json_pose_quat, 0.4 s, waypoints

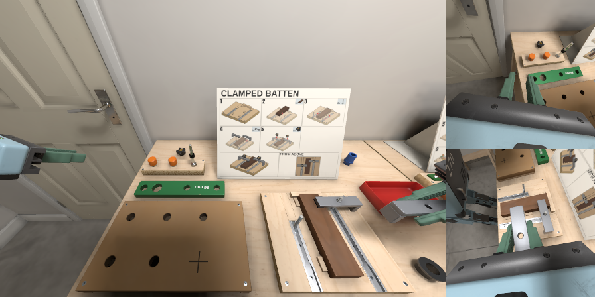R 355 -363 150, -2 71 -71, 100 3 0, 25. L 469 350 184, 66 -25 -71, -36 -93 0, 24. Base. Head 0 40. Camera 215 0 421, 77 0 -64, 0 -100 0
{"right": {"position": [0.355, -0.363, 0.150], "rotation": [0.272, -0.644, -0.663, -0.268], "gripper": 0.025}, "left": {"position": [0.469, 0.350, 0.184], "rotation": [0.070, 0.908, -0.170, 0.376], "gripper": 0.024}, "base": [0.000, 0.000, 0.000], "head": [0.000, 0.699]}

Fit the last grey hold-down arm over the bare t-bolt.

{"right": {"position": [0.379, -0.222, 0.135], "rotation": [0.287, -0.606, -0.697, -0.253], "gripper": 0.000}, "head": [-0.001, 0.698]}
